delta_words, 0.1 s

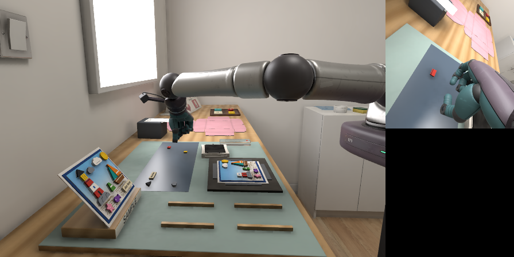R -58 253 924, 0 100 1, 15 -1 99, 11, tips 18 29 106, 17 65 108, 6 44 74, -10 40 66, -21 39 59. Base. Camera 1123, 0 22 98, 100 2 0

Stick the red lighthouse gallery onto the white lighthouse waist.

R left 22 down 10 away 35 tipaway 1 close 1t500500500i500500500m500500500r500500500l500500500 B500500500
